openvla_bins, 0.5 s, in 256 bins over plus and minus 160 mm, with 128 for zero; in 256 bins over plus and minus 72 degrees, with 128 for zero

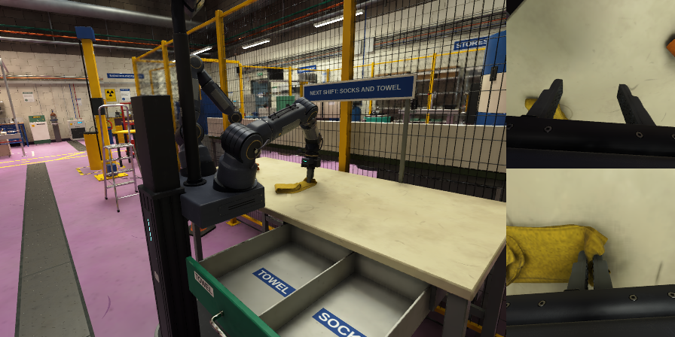R 298 63 1416, -4 99 16, 73 -8 68, 6. L -42 -45 1413, 22 95 23, 2 -24 97, 71. Base. Camera 1249, -5 -97 -24

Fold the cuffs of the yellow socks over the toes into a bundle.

116 100 112 126 149 133 12 129 128 128 128 128 128 164 128 128 128
